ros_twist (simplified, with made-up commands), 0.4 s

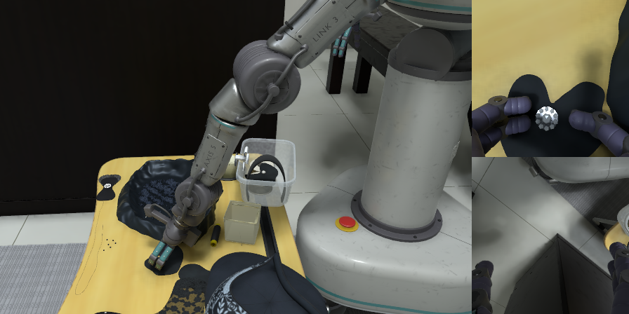R 240 -160 541, 0 0 -100, 0 100 0, 83, tips 0 -50 96, 8 49 97, -8 49 97. L 271 424 272, 36 25 -90, 35 -93 -12, 25, tips 0 18 84, 8 -18 85, -8 -18 85. Camera -200 780 838, 55 -66 -52, -76 -65 1

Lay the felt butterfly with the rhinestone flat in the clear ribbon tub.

right_twist: {linear: {x: 0.000, y: 0.000, z: 0.000}, angular: {x: 0.00, y: 0.00, z: 0.00}}
right_gripper: {position: 0.083}
right_thumb: {thumb_x: 0.000, thumb_y: 0.000, thumb_z: 0.000}
right_index: {index_x: 0.000, index_y: 0.000, index_z: 0.000}
right_middle: {middle_x: 0.000, middle_y: 0.000, middle_z: 0.000}
left_twist: {linear: {x: 0.000, y: 0.002, z: -0.001}, angular: {x: 0.00, y: 0.00, z: 0.00}}
left_gripper: {position: 0.025}
left_thumb: {thumb_x: 0.000, thumb_y: 0.000, thumb_z: 0.000}
left_index: {index_x: 0.000, index_y: 0.000, index_z: 0.000}
left_middle: {middle_x: 0.000, middle_y: 0.000, middle_z: 0.000}
